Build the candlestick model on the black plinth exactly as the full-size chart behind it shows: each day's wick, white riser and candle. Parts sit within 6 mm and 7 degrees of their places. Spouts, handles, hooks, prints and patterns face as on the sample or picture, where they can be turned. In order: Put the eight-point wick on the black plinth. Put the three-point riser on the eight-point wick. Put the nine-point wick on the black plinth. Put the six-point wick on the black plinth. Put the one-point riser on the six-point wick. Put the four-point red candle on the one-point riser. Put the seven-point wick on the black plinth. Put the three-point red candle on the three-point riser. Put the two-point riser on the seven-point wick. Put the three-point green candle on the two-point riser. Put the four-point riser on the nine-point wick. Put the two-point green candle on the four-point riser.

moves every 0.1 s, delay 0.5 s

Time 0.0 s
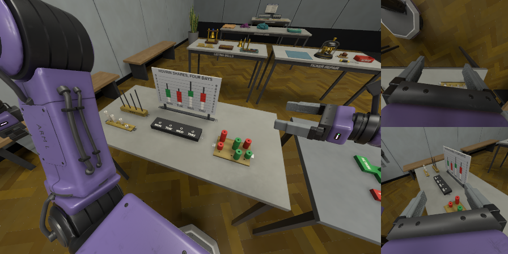C546 R568560319430530565567495574094e621539200 L371584307500600500413500550094e451509293 E530546

hold
B500500502
B500500506
B500500512
B500500519
B500500526
L499500499 B500500533
R499500500 B500500539
L499500499 B500500544
R499500500 B500500549
B500500555
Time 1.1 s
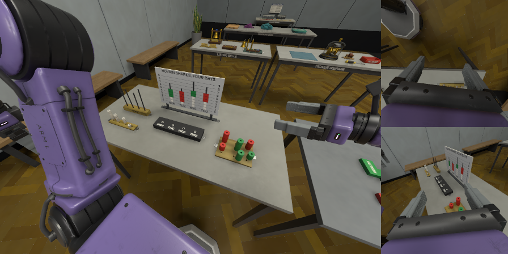C546 R568560319430530565567495574094e621539202 L371584307500600500413500550094e450509292 E530546

R499500501 B500500560
B500500565
L499500499 B500500569
B500500573
B500500577
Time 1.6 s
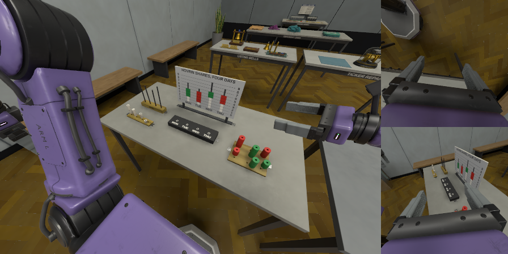C546 R568560319430530565567495574094e621539203 L371584306500600500413500550094e450509292 E530546

B500500580
B500500583
B500500586
R499499500 B500500588
B500500590
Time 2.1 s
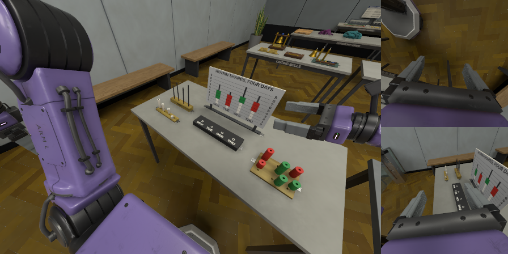C546 R567560319430530565567495574094e621539204 L371584306500600500413500550094e449508291 E530546

B500500590
B500500591
B500500591
L500500499 B500500592
B500500591
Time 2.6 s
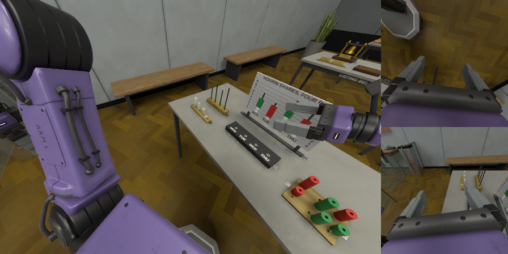C546 R567560319430530565567495574094e621539205 L371584306500600500413500550094e448508291 E530546

B500500589
B500500587
B500500585
B500500583
B500500579
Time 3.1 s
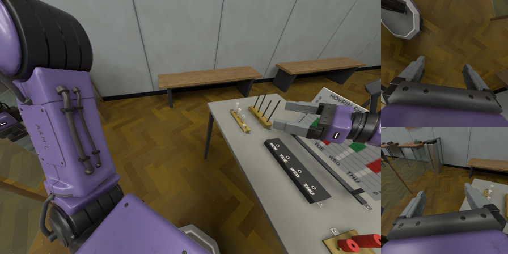C546 R567559319430530565567495574094e621539205 L371584306500600500413500550094e448508291 E530546

B500500576
B500500572
R501500499 B500500568
B500500563
L501500501 B500500558
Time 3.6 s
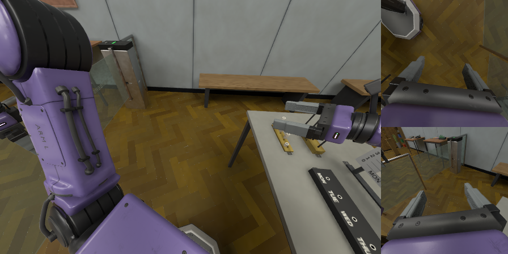C546 R567559319430530565567495574094e621539204 L371584306500600500413500550094e449508291 E530546

B500500552
B500500547
B500500542
R501500499 B500500536
B500500529
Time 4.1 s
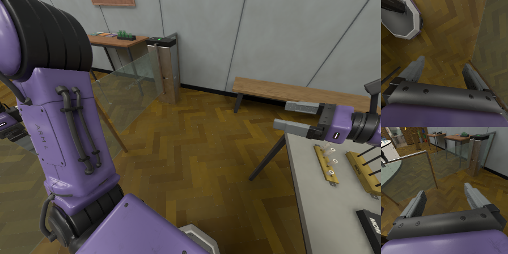C546 R567559319430530565567495574094e621539203 L371584306500600500413500550094e450508292 E530546

B500500523
L501499500 B500500517
R501500499 L501499501 B500500510
B501500504
B508500501
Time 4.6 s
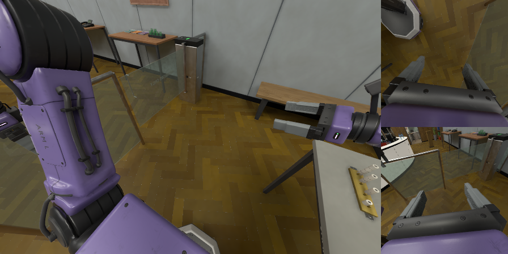C546 R567559319430530565567495574094e621539202 L371584306500600500413500550094e451509292 E530546

B520500500
B534500499
B546500499
B556500499
R502502503 B563500500
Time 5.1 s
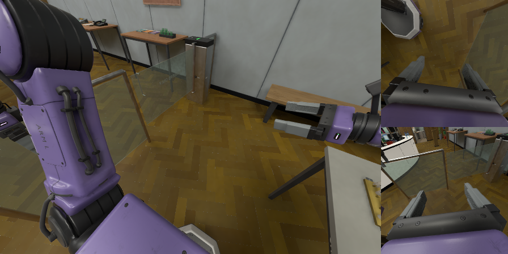C546 R568559319430530565567495574094e622539201 L371584307500600500413500550094e452509293 E530546

B566500500
B567500500
B564500500
B559500500
B550500500
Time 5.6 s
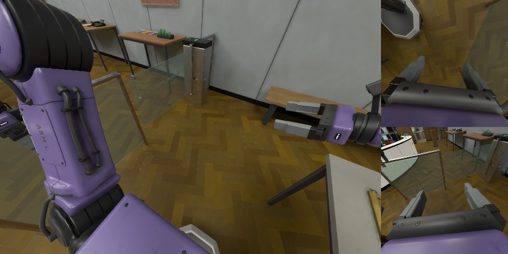C546 R568559319430530565567495574094e623539203 L371584307500600500413500550094e453509296 E530546

B540500500
B527500500
B513500499
B503500497
B499500492
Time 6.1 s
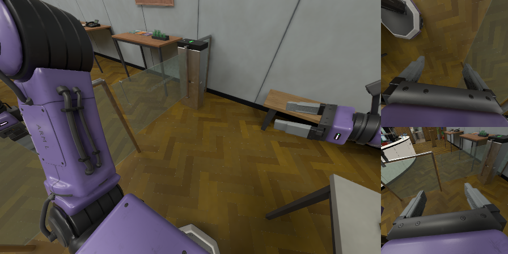C546 R568560318430530565567495574094e622539202 L371584306500600499413500550094e452508294 E530546

B499500484
B500500476
L502500502 B500500469
L502500502 B500500462
R501499499 B500500455
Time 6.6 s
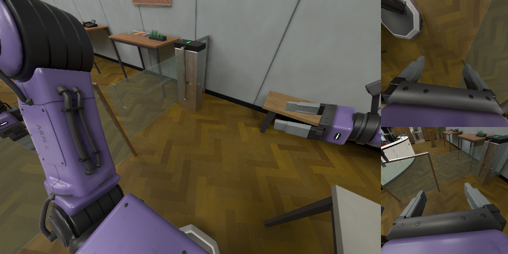C546 R568560319430530565567495574094e621539200 L371584307500600500413500550094e452508293 E530546

B500500449
B500500443
L501500501 B500500438
R501500499 B500500432
R501500499 B500500428
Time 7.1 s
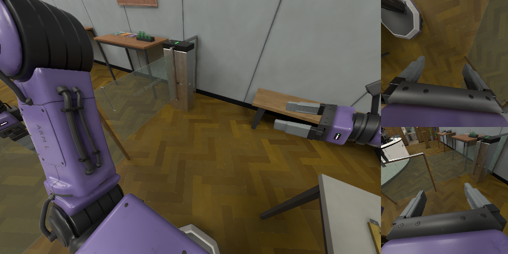C546 R568560319430530565567495574094e621539198 L371584307500600500413500550094e453508293 E530546

B500500423
B500500420
L501500500 B500500416
B500500414
B500500412
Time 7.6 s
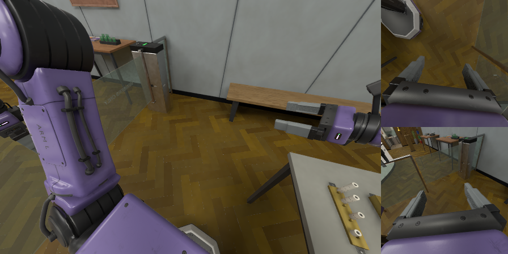C546 R568559318430530565567495574094e621539196 L371584307500600500413500550094e454509294 E530546

R500500499 B500500411
L500499500 B500500410
R500500499 B500500410
B500500410
B500500411
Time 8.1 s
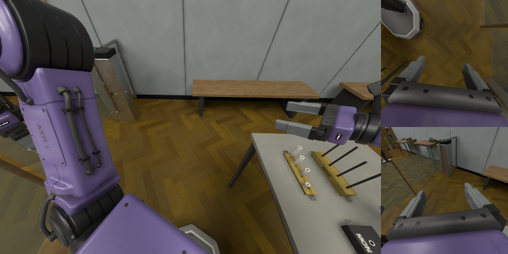C546 R568560318430530565567495574094e621539196 L371584307500600500413500550094e454509294 E530546

B500500413
B500500416
B500500419
B500500423
B500500427
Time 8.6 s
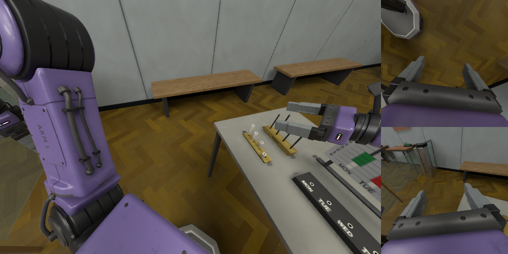C546 R568560318430530565567495574094e621539196 L371584307500600500413500550094e454509294 E530546

B500500432
L499500499 B500500437
B500500443
R499500500 B500500448
B500500455
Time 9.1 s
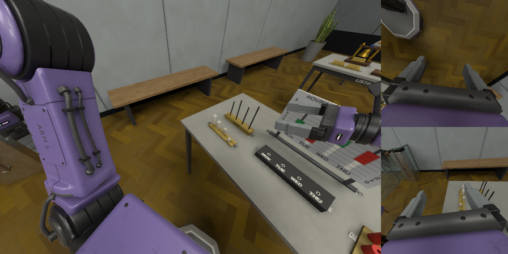C546 R568560318430530565567495574094e621539197 L371584307500600500413500550094e454509294 E530546

R499500501 B500500461
B500500469
L499500499 B500500475
B500500483
R498500500 L499500498 B500500490
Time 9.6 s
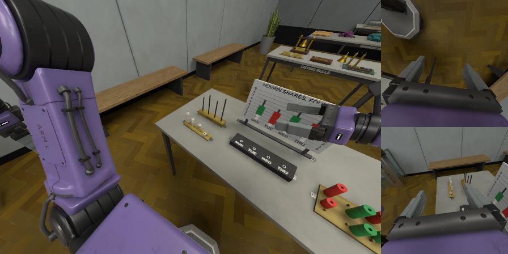C546 R568560318430530565567495574094e621539198 L371584307500600500413500550094e453509293 E530546

hold
hold
hold
hold
L500500500
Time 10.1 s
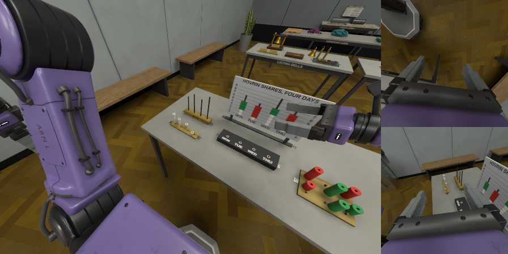C546 R568560319430530565567495574094e621539200 L371584307500600500413500550094e451509293 E530546

hold
hold
L500500500 E493500
E470500
E437500
E406500
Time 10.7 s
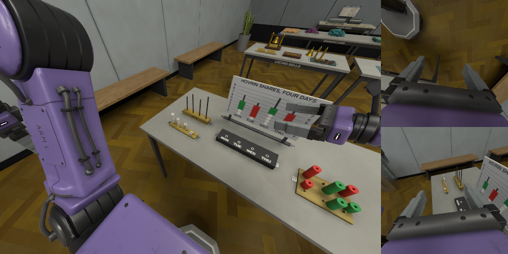C546 R568560319430530565567495574094e621539200 L371584307500600500413500550094e451508293 E530546

E389500
E392500
E417500
hold
hold
hold
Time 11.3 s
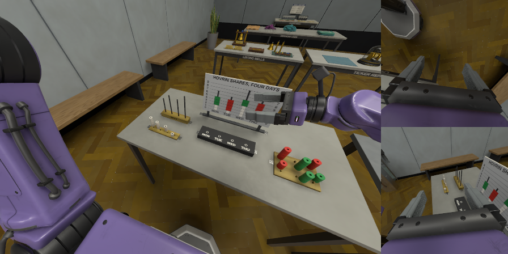C546 R536560334414530540541495591094e623539239 L352584262500600500402500520094e433508274 E512546

hold
hold
hold
hold
L499500501
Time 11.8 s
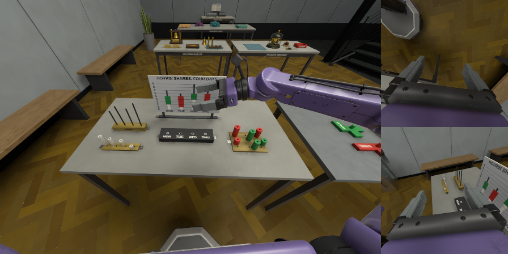C546 R503560340406530514513495599094e614539273 L348584219500600500400500492094e422508253 E496546

L494504506501500501500
L484510516504499503500
L471519532508498505500
L458529550513496507500e476506496
L446538570519494509500e468510495
L439546591525490510500e460514494
L436549611532485510500e455518491
L437548628539479508500e451522489
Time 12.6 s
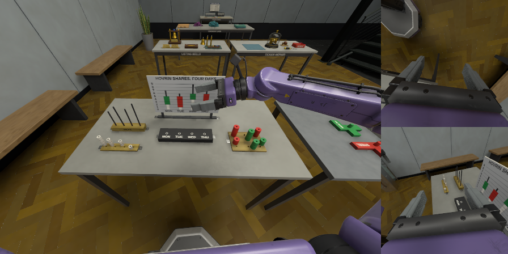C546 R503560340406530514513495599094e614539273 L344587222498600503400498491094e420509252 E496546

L441543639545472504500e448527486
L447533644550465498500e447533483
L453522642554457490500
L459510632556450481500
L464501615556445470500
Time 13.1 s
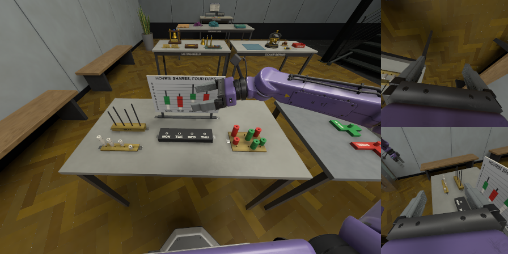C546 R503560340406530514513495599094e614539273 L322603256484593533403492475094e405514249 E496546

L469496594554443459500e456548477
L474495574552443450500e460551476
L479496556549446442500e465552476
L485498542545452437500
L492498531542459434500
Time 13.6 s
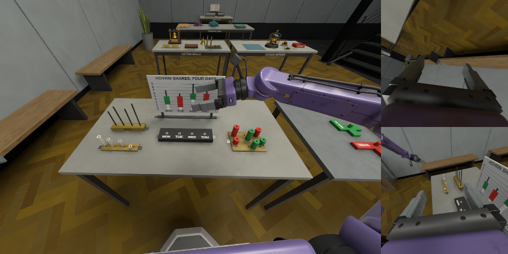C546 R503559340406530514513495599094e614539273 L303613308462560571432534435094e385529243 E496546

L498497523539467436500e481545483
L501494517535473440500
L504492513531480447500
L504491509526486456500
L504492506520491467500
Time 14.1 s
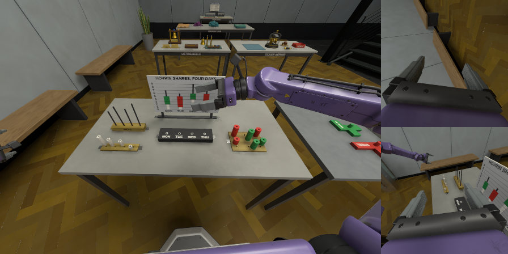C546 R503559340406530514513495599094e614539273 L294612331448547572525588460094e372548235 E496546

L502493503514495478500
hold
hold
hold
hold
